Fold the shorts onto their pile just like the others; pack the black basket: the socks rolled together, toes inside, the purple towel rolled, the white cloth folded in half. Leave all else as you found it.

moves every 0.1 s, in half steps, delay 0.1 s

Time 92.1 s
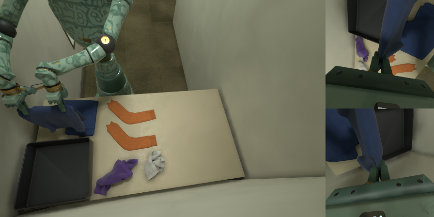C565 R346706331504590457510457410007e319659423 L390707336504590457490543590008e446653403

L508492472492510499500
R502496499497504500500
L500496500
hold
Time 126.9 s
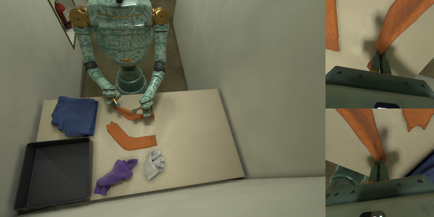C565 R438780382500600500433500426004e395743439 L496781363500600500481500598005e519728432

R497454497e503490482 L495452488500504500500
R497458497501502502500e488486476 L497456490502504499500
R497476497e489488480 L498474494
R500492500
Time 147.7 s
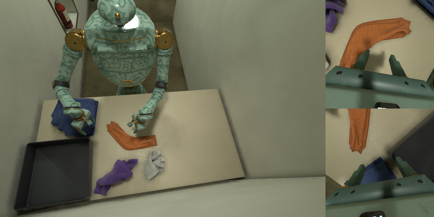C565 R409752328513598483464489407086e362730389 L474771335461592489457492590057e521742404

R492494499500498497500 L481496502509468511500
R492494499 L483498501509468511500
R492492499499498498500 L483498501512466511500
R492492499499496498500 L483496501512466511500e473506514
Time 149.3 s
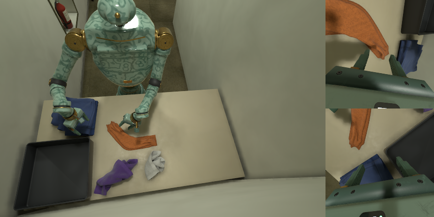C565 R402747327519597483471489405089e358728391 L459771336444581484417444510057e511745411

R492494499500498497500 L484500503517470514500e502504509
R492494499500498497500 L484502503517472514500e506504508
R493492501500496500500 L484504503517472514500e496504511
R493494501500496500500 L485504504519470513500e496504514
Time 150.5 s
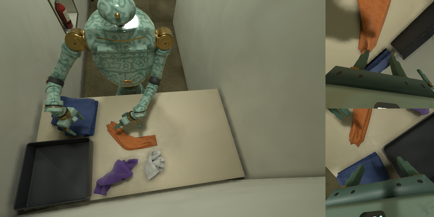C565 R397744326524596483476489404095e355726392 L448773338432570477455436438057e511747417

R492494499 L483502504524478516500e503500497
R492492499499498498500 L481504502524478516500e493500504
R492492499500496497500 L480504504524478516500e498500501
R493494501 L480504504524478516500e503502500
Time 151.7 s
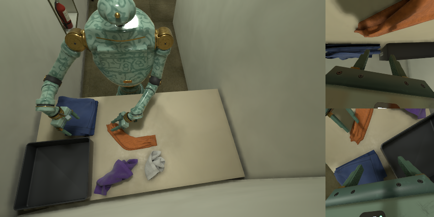C565 R392740325528595483481488402098e352724393 L437778339420555475515478404057e511748418

R493492501499498498500 L493514501523478515500e502502506
R493494501499498498503 L496522501523478515500e511502501
R492494499499496498500 L497538500517484512500e507502499
R492494499 L500550500511492507500
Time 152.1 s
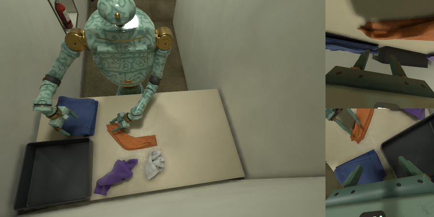C565 R390739325530594484483488402101e351724393 L436782339419550471532497405057e512748420

L500534500504496502500
L500512500
hold
hold
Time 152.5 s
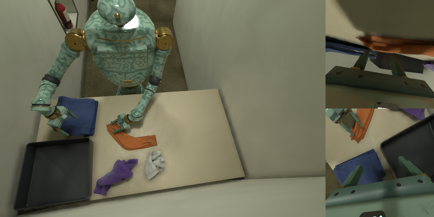C565 R389738325530594484484488402101e351723393 L436789339419550470535501406057e511748420

L503504503
L507510505
L508514506
L506514508498502501500
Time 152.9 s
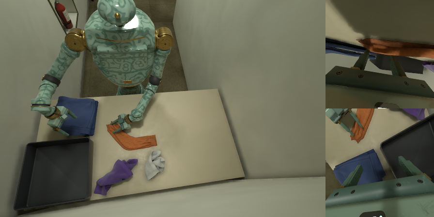C565 R389738325530594484484488402101e351723393 L437790340419550470535500406057e511748420

hold
hold
R500498500
hold
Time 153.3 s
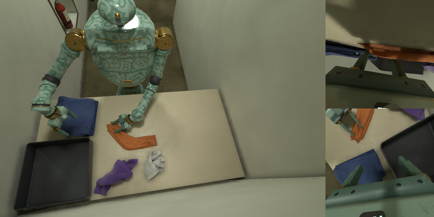C565 R389738325530594484484488402101e351723393 L437792340418550470534500406057e512749421

L501500502
L501504502
L500508500
L500510500
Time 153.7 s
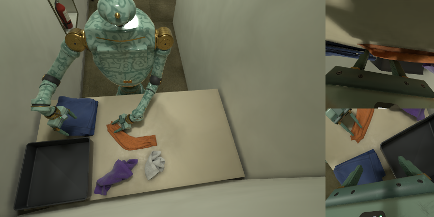C565 R389738325530594484484488402101e351723393 L437792341418550470534500406057e512749421

L500510500
L500508500
L501506502
hold
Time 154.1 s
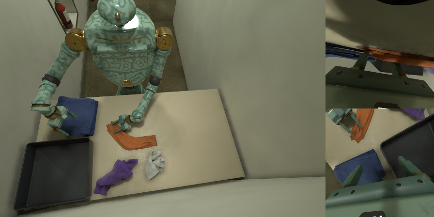C565 R389738325530594484484488402101e351723393 L437794340418549470534500406057e512748420

hold
hold
hold
L500504500500500497500
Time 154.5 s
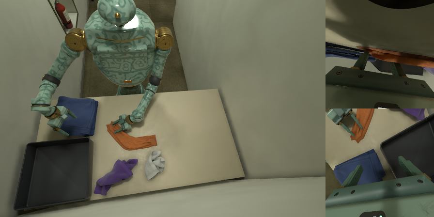C565 R389738325530594484484488402101e351723393 L437794340418549470534500406056e512748420

hold
hold
L501504502499500498493
hold
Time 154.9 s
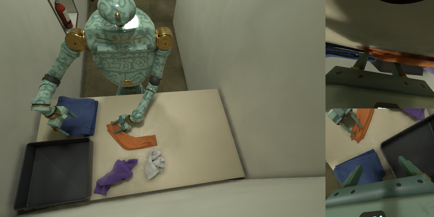C565 R389738325530594484484488402101e351723393 L437794340418549470534500406057e512748420

hold
L501504502502500499500
hold
L500506500
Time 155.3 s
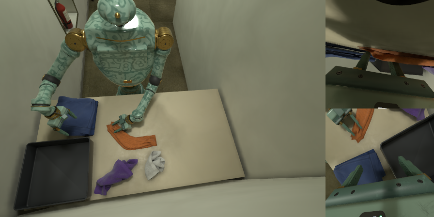C565 R389738325530594484484488402101e351723393 L437794340418549470534500406050e512748420

L500504500500500497493
L501504502
L501506502499500498494
hold
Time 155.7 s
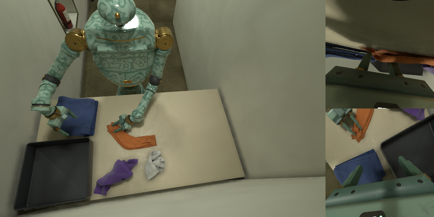C565 R389738325530594484484488402101e351723393 L437794340419550470535500406037e512748420

L500504503502500499493
hold
L501504502500500497493
hold
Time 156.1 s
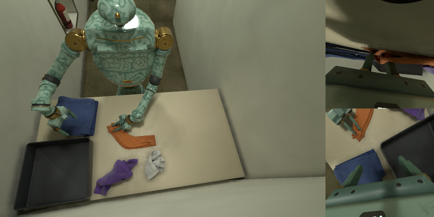C565 R389738325530594484484488402101e351723393 L437794340418549470535500406024e512748420

L501506502500500500494
hold
L500504503502500499492
hold
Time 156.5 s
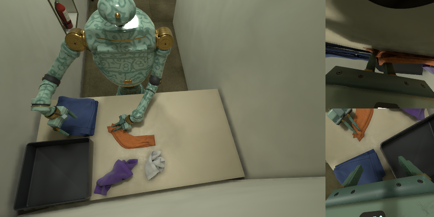C565 R389738325530594484484488402101e351723393 L437794340418549469535500406013e512748420

L500504503500502497495
hold
L501506502502500499495
L501506502500500500495
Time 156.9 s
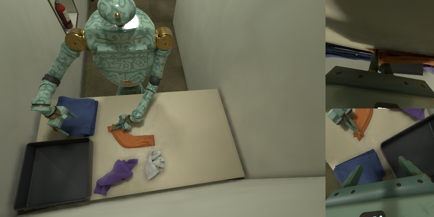C565 R389738325530594484484488402101e351723393 L437794340419550470534499406008e512748420

hold
L501504502
hold
hold
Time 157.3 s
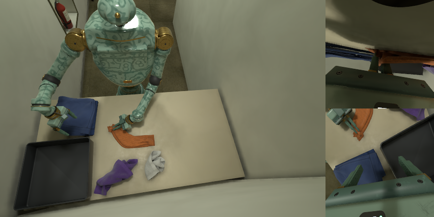C565 R389738325530594484484488402101e351723393 L437794340418549470534499406008e512748420

hold
hold
hold
hold
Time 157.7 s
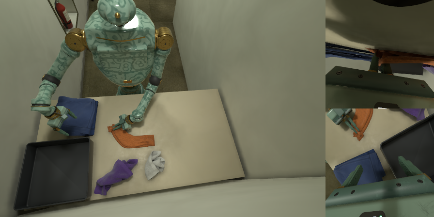C565 R389738325530594484484488402101e351723393 L437794340418549470534499406008e512748420

L501482502
L501466502503498497500
L503456500
L504454499
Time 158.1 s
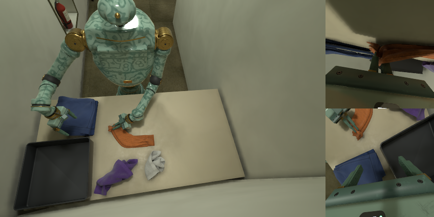C565 R389738325530594484484488402101e351723393 L437789340419550470535500406008e512749421

L505452496
L503454495500500503500
L505454493498498504500
L508454494498498504500
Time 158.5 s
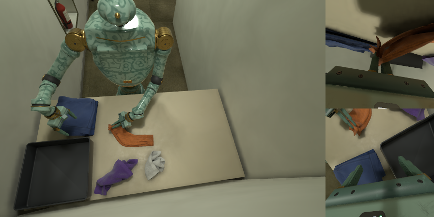C565 R389738325530594484484488402101e351723393 L438779339419550469536500407008e514749421

L511456491498498504500
L513456487498498504500
L513456487499500506500
L514456486498500507500
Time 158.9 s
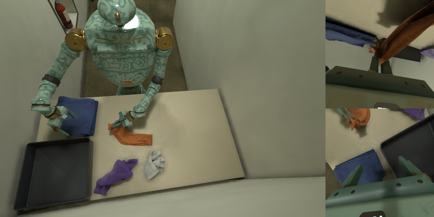C565 R389738325530594484484488402101e351723393 L441770337418547467537500407008e516749420

L517456483497498505500
L517456483498498504500
L519458482498498504500
L519462482498498504500
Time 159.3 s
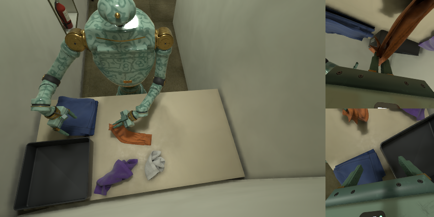C565 R389738325530594484484488402101e351723393 L444760333416543466538500407008e519748418

L513476487
L505490496
hold
hold
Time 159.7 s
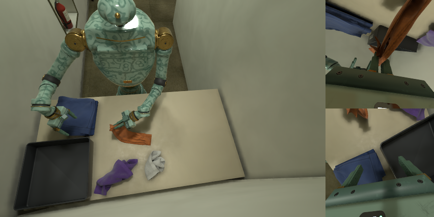C565 R389738325530594484484488402101e351723393 L447756331416542465538500408008e521747415

hold
hold
hold
hold
